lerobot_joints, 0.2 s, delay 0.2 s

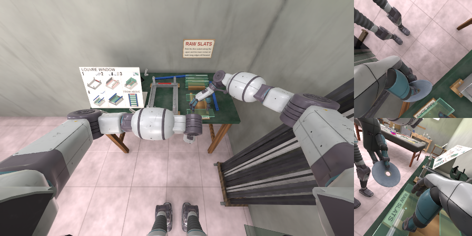R joints 74 36 -83 65 117 -72 -76, 682 -171 50, -20 0 -98, -11 99 3, 89, tips 23 2 153, 34 111 154, 10 111 153. L joints 65 24 -91 117 38 -84 -101, 497 -90 72, 78 -26 -57, 57 -10 82, 0, tips 21 -46 153, 34 -66 155, 9 -65 153. Torso joints 556. Base. Head 0 54. Camera 110 3 726, 59 0 -81, 0 -100 0
{"right_j1.pos": 73.7, "right_j2.pos": 35.9, "right_j3.pos": -83.3, "right_j4.pos": 64.5, "right_j5.pos": 116.6, "right_j6.pos": -71.7, "right_j7.pos": -76.3, "right_grip.pos": 75, "right_thumb_x.pos": 23.3, "right_thumb_y.pos": 1.8, "right_thumb_z.pos": 153.5, "right_index_x.pos": 33.6, "right_index_y.pos": 111.4, "right_index_z.pos": 154.4, "right_middle_x.pos": 10.0, "right_middle_y.pos": 110.6, "right_middle_z.pos": 153.5, "left_j1.pos": 64.6, "left_j2.pos": 24.2, "left_j3.pos": -91.2, "left_j4.pos": 117.0, "left_j5.pos": 37.7, "left_j6.pos": -83.5, "left_j7.pos": -101.3, "left_grip.pos": 0, "left_thumb_x.pos": 20.6, "left_thumb_y.pos": -46.2, "left_thumb_z.pos": 152.9, "left_index_x.pos": 34.1, "left_index_y.pos": -65.5, "left_index_z.pos": 154.7, "left_middle_x.pos": 8.5, "left_middle_y.pos": -64.8, "left_middle_z.pos": 153.0, "t1.pos": 556.0, "forward.pos": 0.0, "left.pos": 0.0, "turn_left.pos": 0.0, "pan.pos": 0.1, "tilt.pos": 54.5}

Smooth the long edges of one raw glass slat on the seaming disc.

{"right_j1.pos": 72.7, "right_j2.pos": 34.8, "right_j3.pos": -83.1, "right_j4.pos": 61.6, "right_j5.pos": 117.3, "right_j6.pos": -72.2, "right_j7.pos": -78.5, "right_grip.pos": 61, "right_thumb_x.pos": 16.3, "right_thumb_y.pos": 9.3, "right_thumb_z.pos": 153.2, "right_index_x.pos": 33.5, "right_index_y.pos": 111.0, "right_index_z.pos": 154.4, "right_middle_x.pos": 6.1, "right_middle_y.pos": 113.5, "right_middle_z.pos": 156.8, "left_j1.pos": 64.0, "left_j2.pos": 20.9, "left_j3.pos": -89.5, "left_j4.pos": 109.7, "left_j5.pos": 37.6, "left_j6.pos": -78.6, "left_j7.pos": -101.6, "left_grip.pos": 0, "left_thumb_x.pos": 22.5, "left_thumb_y.pos": -65.3, "left_thumb_z.pos": 145.9, "left_index_x.pos": 32.0, "left_index_y.pos": -56.3, "left_index_z.pos": 151.6, "left_middle_x.pos": 7.3, "left_middle_y.pos": -56.8, "left_middle_z.pos": 149.0, "t1.pos": 553.2, "forward.pos": -0.1, "left.pos": -0.1, "turn_left.pos": 0.0, "pan.pos": 0.1, "tilt.pos": 54.5}
